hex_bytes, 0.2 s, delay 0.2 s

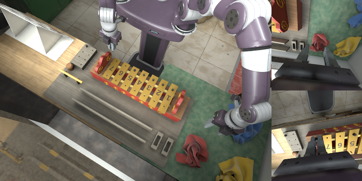R -92 723 521, -1 100 1, 88 2 -48, 10. L 363 668 90, -6 99 -9, 87 1 -49, 50. Base. Camera 1675, 4 93 35, 100 -5 0

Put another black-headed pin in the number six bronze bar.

763984810800800800FEE80080080080080080078F800800800
